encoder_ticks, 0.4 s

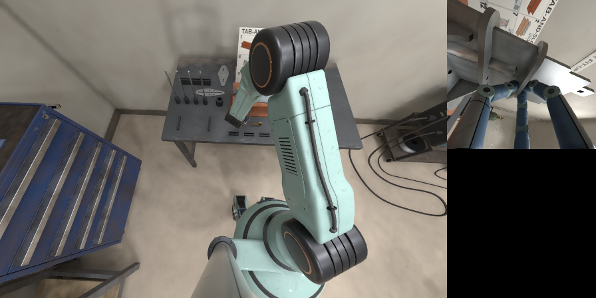R joints -23 46 113 52 -86 -6, 595 58 990, 88 -48 2, -7 -9 99, 1, tips 0 -13 146, 7 2 145, -4 4 143. Torso joints 276. Base. Camera 29 213 1500, 37 2 -93, 5 -100 0
1782,2576,3338,2640,1075,1985,1,0,-13,146,7,2,145,-4,4,143,276,0,0,2048

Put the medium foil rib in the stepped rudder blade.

1782,2577,3338,2640,1074,1985,5,0,-16,146,10,4,145,-6,5,143,276,0,0,2048
